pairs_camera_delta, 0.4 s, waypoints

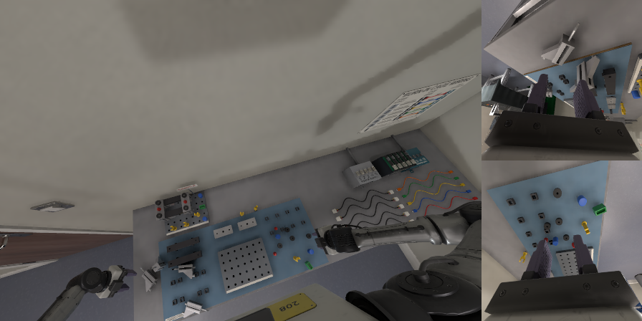R 345 345 702, -4 44 90, 27 87 -41, 38. L -498 528 711, 36 52 77, 35 -85 40, 44. Base. Camera 1009, 0 -43 -90

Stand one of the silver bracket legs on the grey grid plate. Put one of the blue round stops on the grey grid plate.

R: position x=-108 y=+40 z=+103 rotation rx=+0.5 ry=+1.1 rz=-1.0 | L: position x=+6 y=+27 z=+73 rotation rx=-2.1 ry=+10.1 rz=+10.3 | base forward=+0 left=+0 turn_left=+0.0
